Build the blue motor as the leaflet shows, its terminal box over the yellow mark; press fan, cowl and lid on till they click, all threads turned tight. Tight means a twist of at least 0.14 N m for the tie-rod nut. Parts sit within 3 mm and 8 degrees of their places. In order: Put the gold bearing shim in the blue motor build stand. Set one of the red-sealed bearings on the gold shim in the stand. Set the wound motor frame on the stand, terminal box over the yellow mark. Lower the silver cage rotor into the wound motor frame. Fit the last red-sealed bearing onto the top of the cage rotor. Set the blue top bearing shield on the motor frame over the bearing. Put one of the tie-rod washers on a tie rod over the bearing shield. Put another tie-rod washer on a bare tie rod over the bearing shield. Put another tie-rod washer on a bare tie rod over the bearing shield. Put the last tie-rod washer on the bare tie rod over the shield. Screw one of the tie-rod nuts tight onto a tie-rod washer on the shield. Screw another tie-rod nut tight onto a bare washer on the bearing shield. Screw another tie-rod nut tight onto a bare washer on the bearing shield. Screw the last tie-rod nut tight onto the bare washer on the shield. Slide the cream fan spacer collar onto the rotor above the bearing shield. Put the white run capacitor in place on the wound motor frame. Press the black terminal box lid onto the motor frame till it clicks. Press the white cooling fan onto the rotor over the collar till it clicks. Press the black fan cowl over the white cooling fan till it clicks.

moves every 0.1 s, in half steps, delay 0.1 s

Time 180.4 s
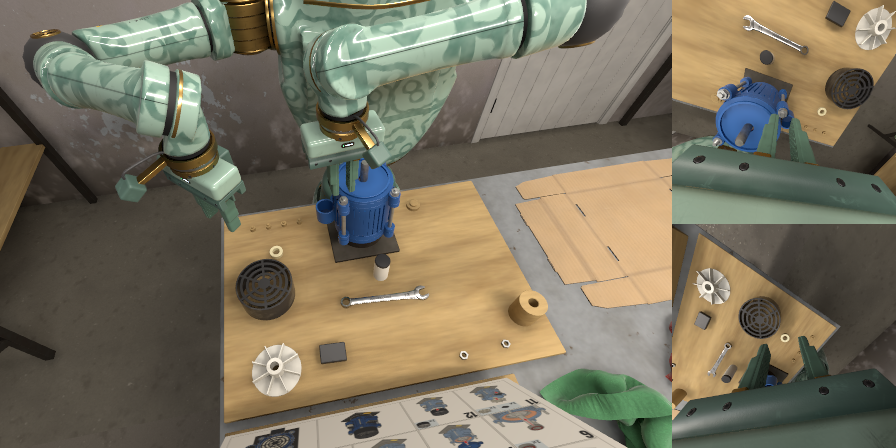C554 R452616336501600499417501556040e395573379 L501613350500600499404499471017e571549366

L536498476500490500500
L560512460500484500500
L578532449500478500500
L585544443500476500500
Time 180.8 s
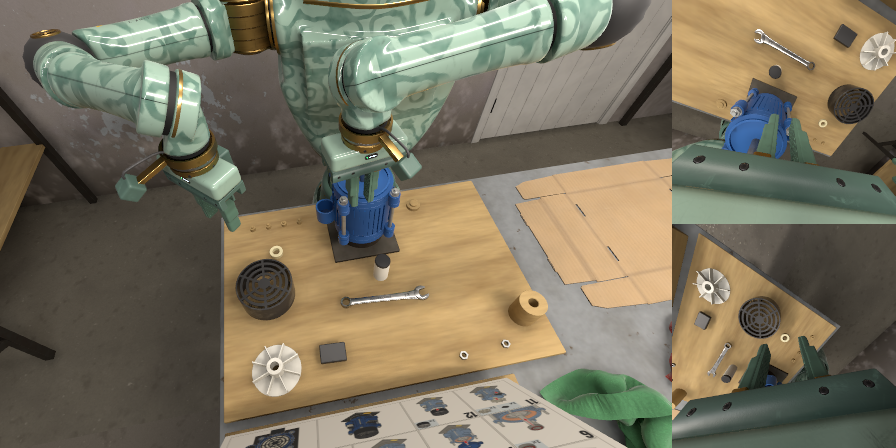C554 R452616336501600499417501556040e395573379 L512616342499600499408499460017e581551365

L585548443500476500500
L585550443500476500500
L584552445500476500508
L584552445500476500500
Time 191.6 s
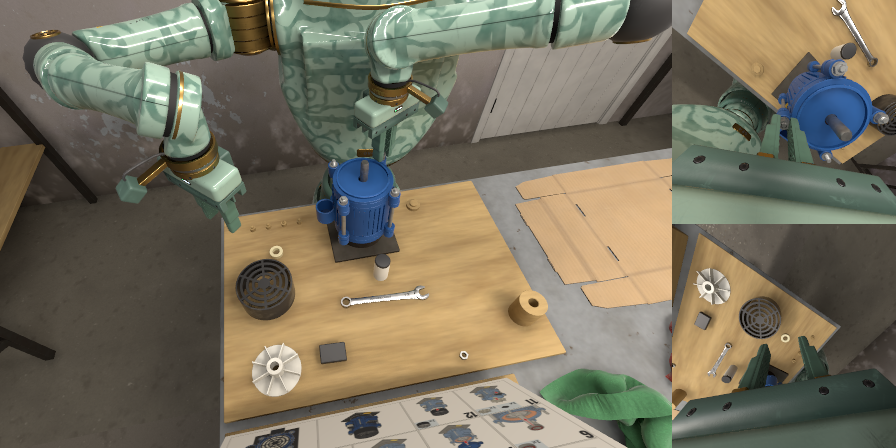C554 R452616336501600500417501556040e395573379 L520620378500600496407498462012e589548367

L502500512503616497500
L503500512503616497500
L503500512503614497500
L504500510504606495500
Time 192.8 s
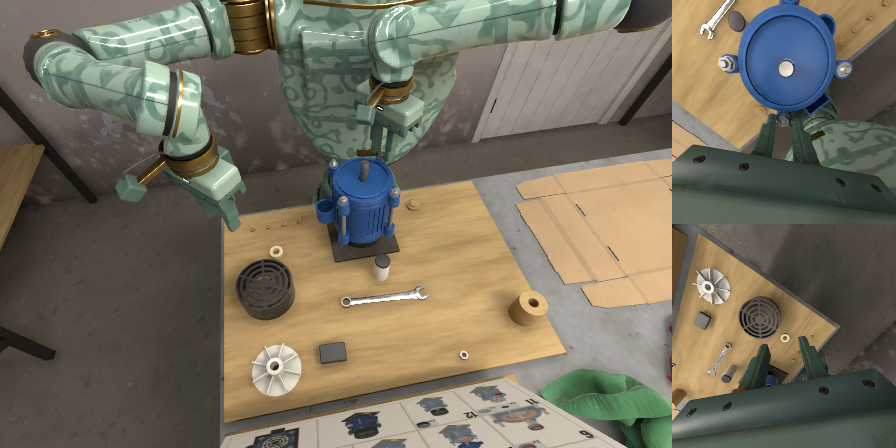C554 R453615336501600499417501556040e395573379 L520620379500600498427501568019e589546368

L497498497500408500500
L498498499499390502500
L500498500499386502500
L500498500499384502500
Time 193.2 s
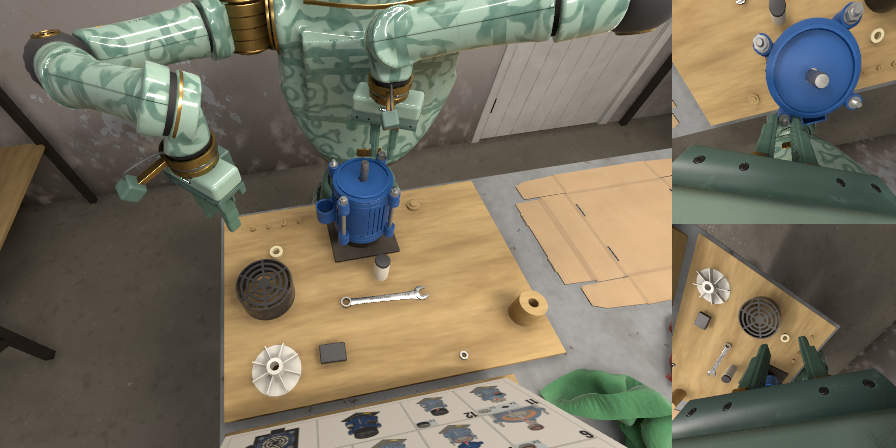C554 R452616336501600499417501556040e395573379 L520620378500600498400500509019e589547368

L500498500500384500500
L501500503500384500500
L501500503499386502500
L500500500499386502500
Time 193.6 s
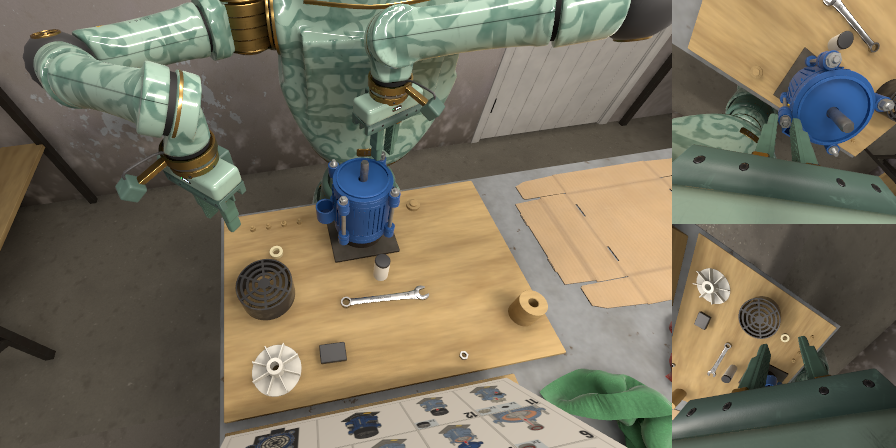C554 R452616336501600499417501556040e395573379 L520620378500600498429499429019e590549367

L502500501500384500500
L501498503500384500500
L499498502499384502500
L500500500499386502500
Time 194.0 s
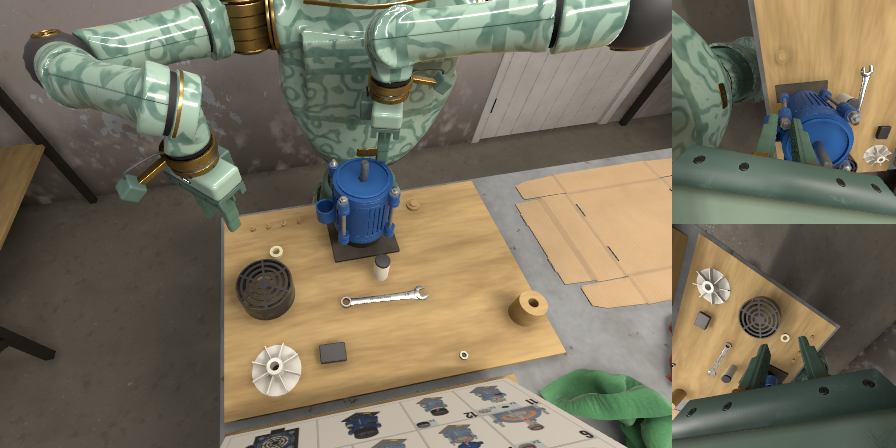C554 R452616336501600499417501556040e395573379 L520620378500600499509499400019e590552366

L502500501500386500500
L501500503500384500500
L499500502500384500500
L500500500500384500500
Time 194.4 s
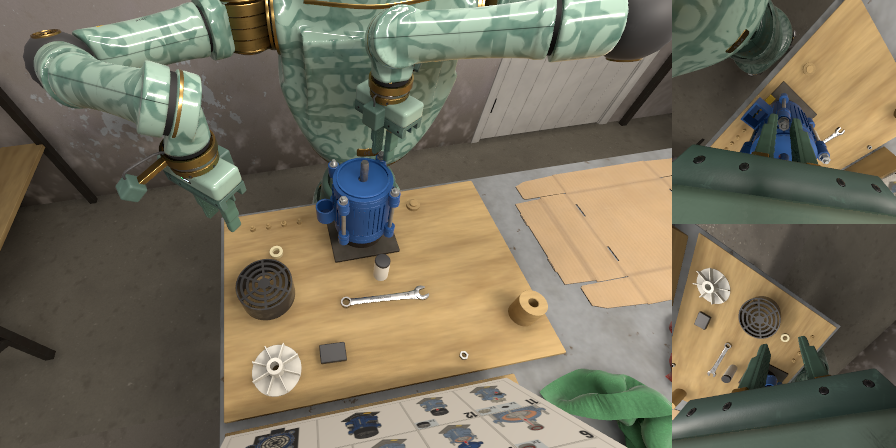C554 R452616336501600499417501556040e395573379 L520620378500600499588499452019e590555365

L500498500500386500500
L502498501498386499500
L501500503498384499500
L499500502499384502500
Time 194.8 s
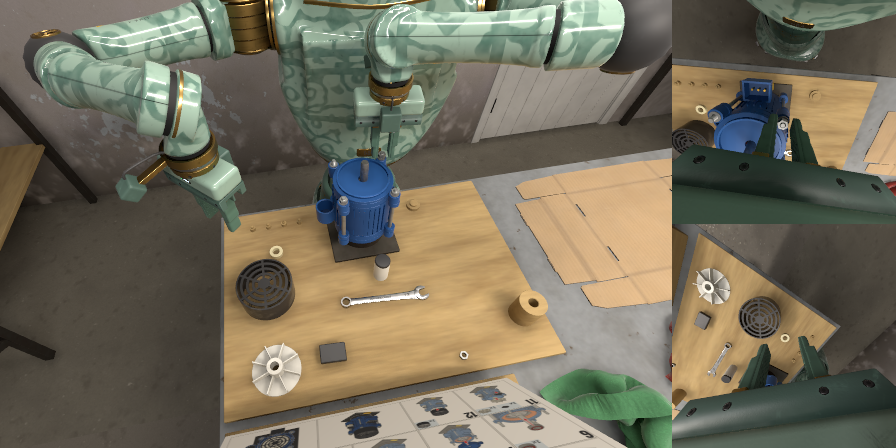C554 R452616336501600499417501556040e395573379 L520620378501600498597500526019e590558364

L499500502499386502500e502514496
L500500500500386500500
L501500503500392500500
L502502501500432500500
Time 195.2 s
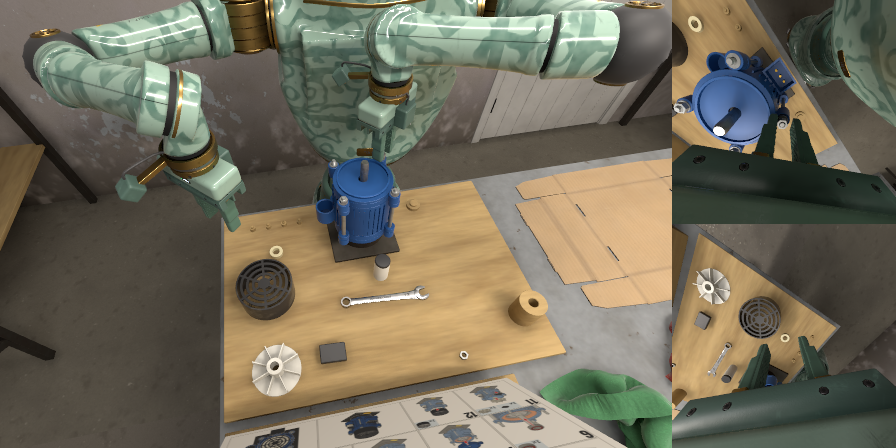C554 R452616336501600499417501556040e395573379 L520620378500600498535502594019e590562363

L502502501500476500481
hold
hold
hold
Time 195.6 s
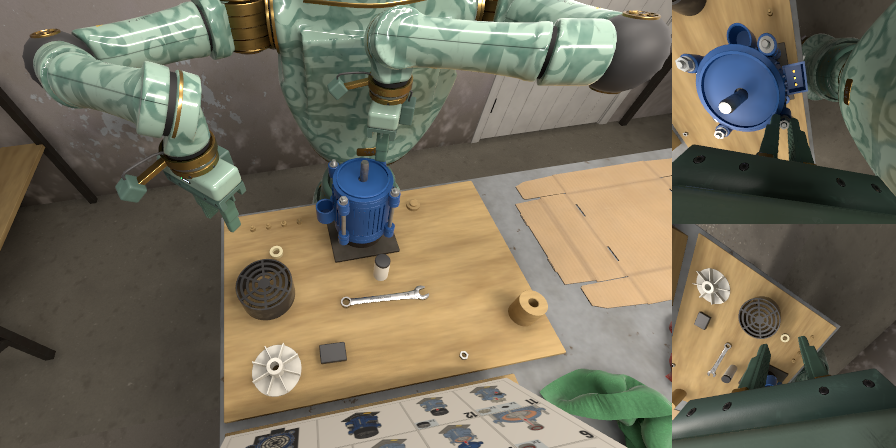C554 R452616336501600500417501556040e395573379 L520620378500600498524502597012e591563362

L502502505501510498500
L502502505501550498500
L502502505501592498500
L502502505501614498500
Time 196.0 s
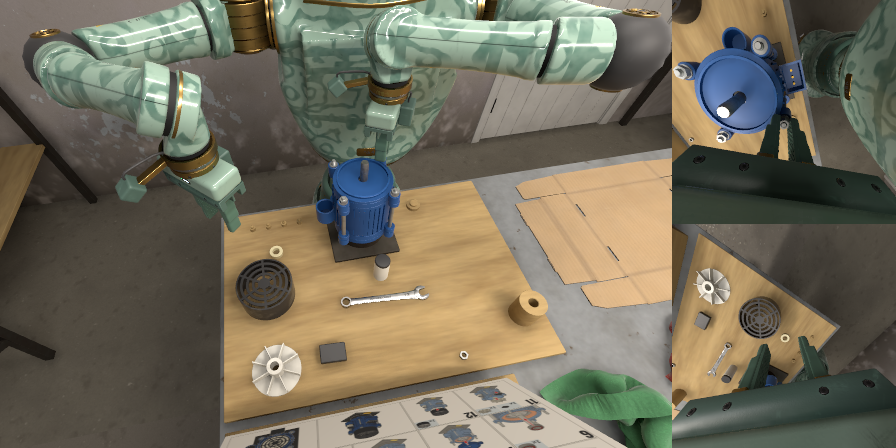C554 R452616336501600499417501556040e395573379 L520620378500600498556502583012e590561363

L502502505501618498500
L502502505501618498500
L502500505502618496500
L502500505502618496500
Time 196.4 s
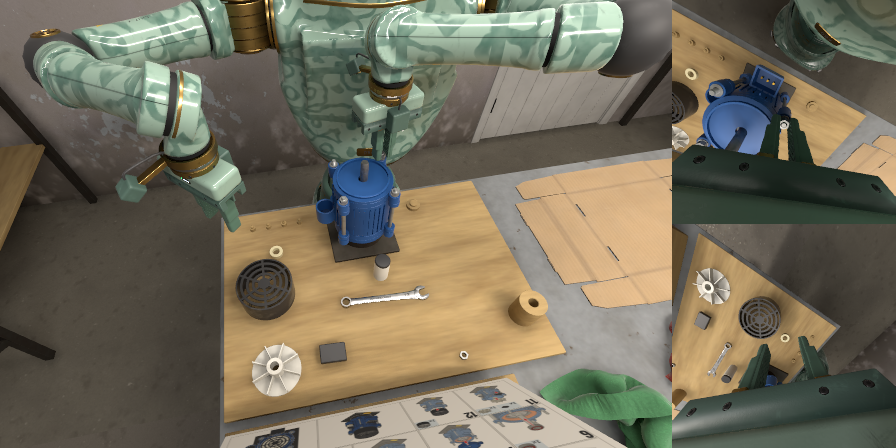C554 R452616336501600499417501556040e395573379 L520620378499600498598501521012e590556364

L502500505501618498500
L502500505501618498500
L502500505501618498500
L502500505501618498500
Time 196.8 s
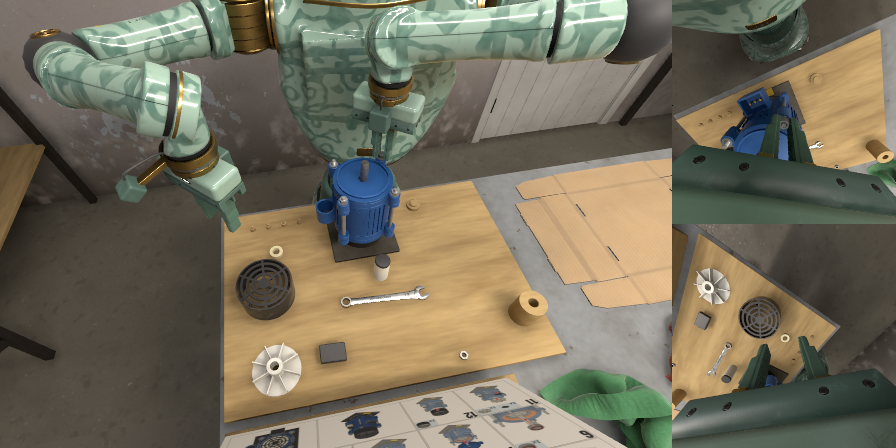C554 R452616336501600499417501556040e395573379 L520620378500600498572499430012e590553365

L502500505501618498500
L502500505501618498500
L502500505501618498500
L502500505501618498500
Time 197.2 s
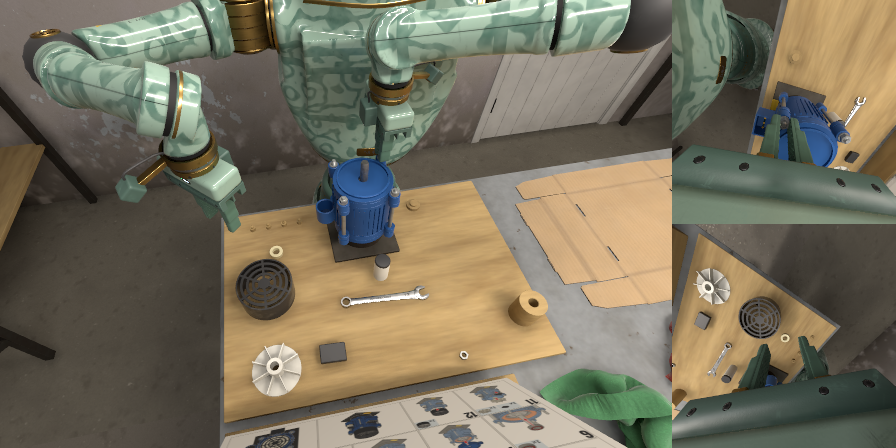C554 R452616336501600499417501556040e395573379 L520620378499600498504498400012e590550366

L502500505501618498500
L502500505502618496500
L502500505502618496500
L502500505501618498500
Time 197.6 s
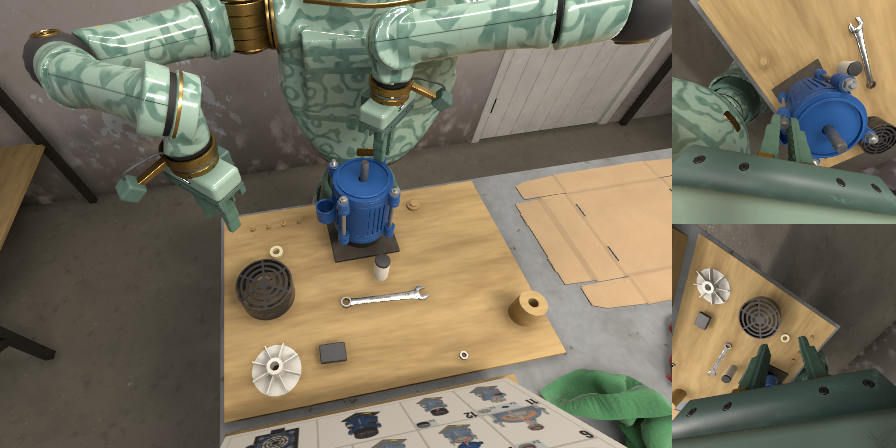C554 R452616336501600499417501556040e395573379 L520620378500600498426499433012e590548367

L502500505501618498500
L502500505502618496500
L502500505502618496500
L502500505502618496500
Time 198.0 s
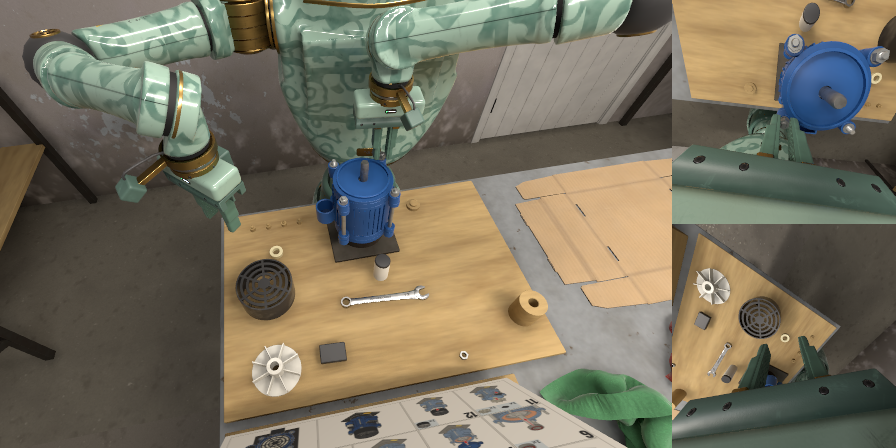C554 R452616336501600499417501556040e395573379 L520620378500600498401500513012e589546368

L502500505501610498500
L502500505501570498500
hold
hold
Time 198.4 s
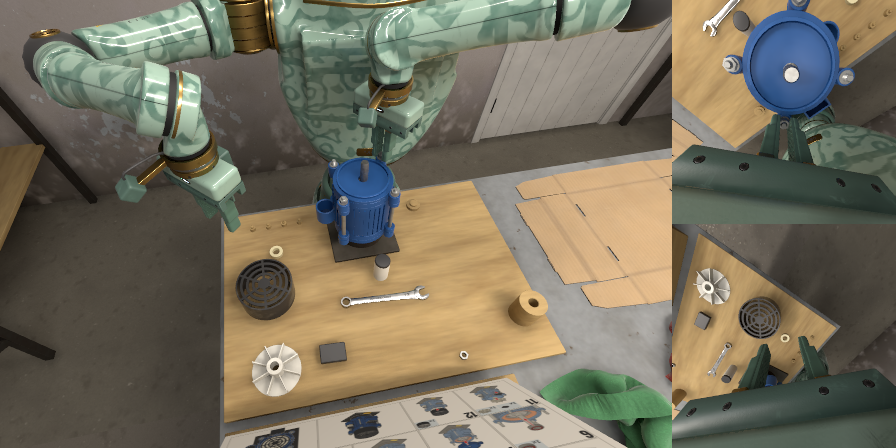C554 R452616336501600499417501556040e395573379 L520620378500600498428501569012e589546368

hold
L502500505501502498510
L502500505501502498507
hold
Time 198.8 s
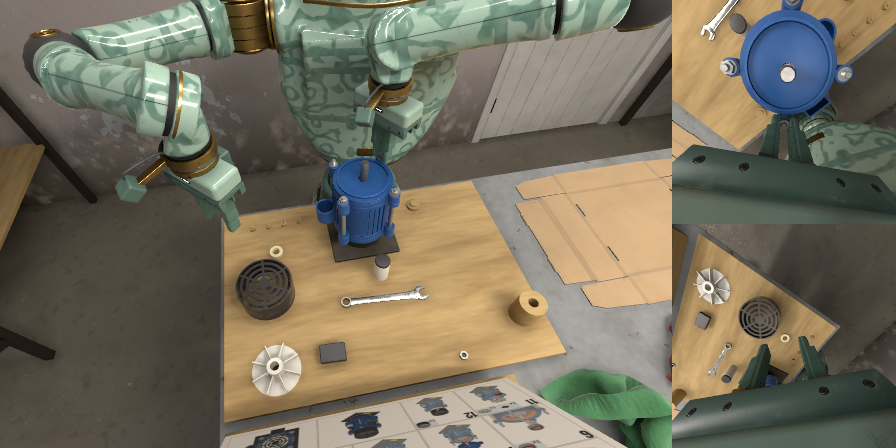C554 R452616336501600499417501556040e395573379 L520620378500600499428501570019e589546368

L501498503
L500498500500474500500
L500496500500428500500
L499496502499396502500
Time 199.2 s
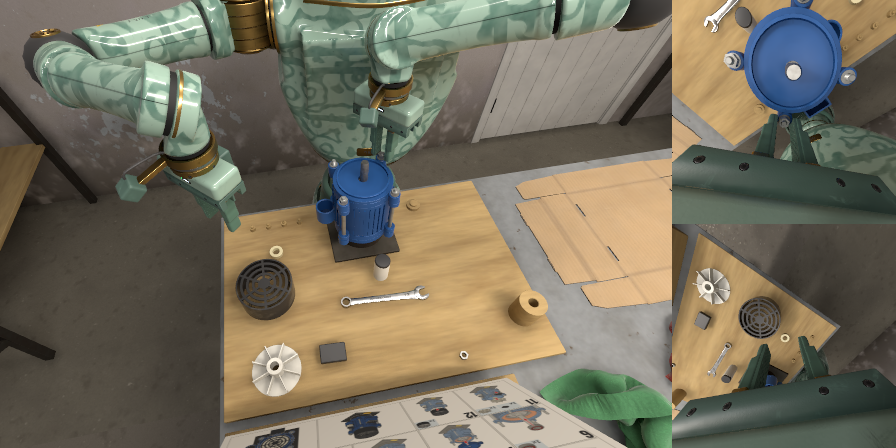C554 R452616336501600499417501556040e395573379 L520620378500600499413501550019e589546368

L501498503499386502500
L502500501500386500500
L500500500500386500500
L500498500499384502500
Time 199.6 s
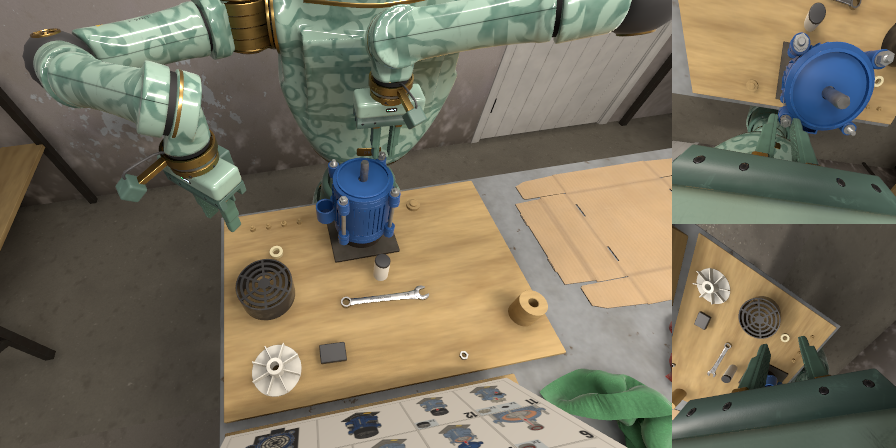C554 R452616336501600499417501556040e395573379 L520620378500600499406500466019e589547368

L499498502499384502500
L501500503500384500500
L500500500500386500500
L502500501500386500500
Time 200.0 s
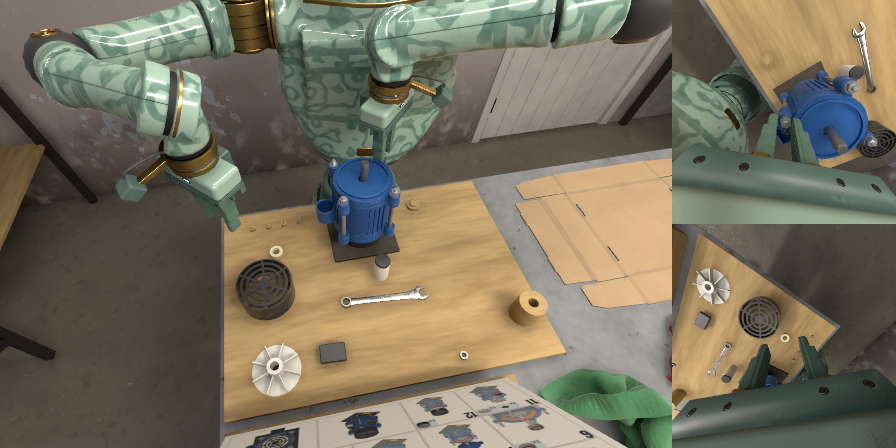C554 R452616336501600499417501556040e395573379 L520620378500600499465499406019e590549367

L502500501499384502500
L499500502499384502500
L499498502500384500500
L500498500500384500500
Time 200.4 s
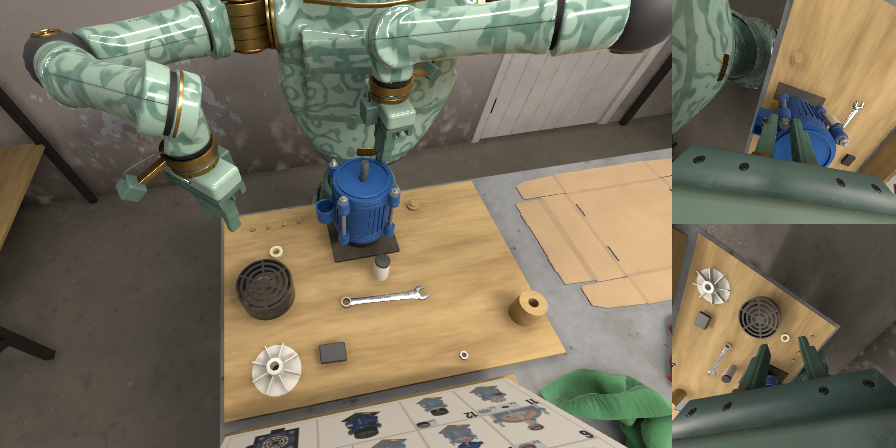C554 R452616336501600499417501556040e395573379 L520620378500600499559499419019e590552366

L500500500500386500500
L501500503500386500500
L501500503498384499500
L500500500498384499500
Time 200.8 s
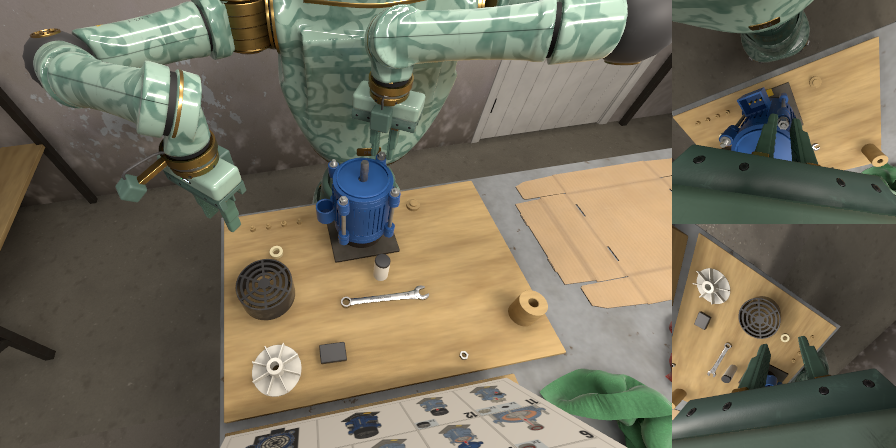C554 R452616336501600499417501556040e395573379 L520620378501600499598499483019e590555365

L500500500499386502500e499510497
L499500502499386502500
L501498503500384500500
L499498502500384500500
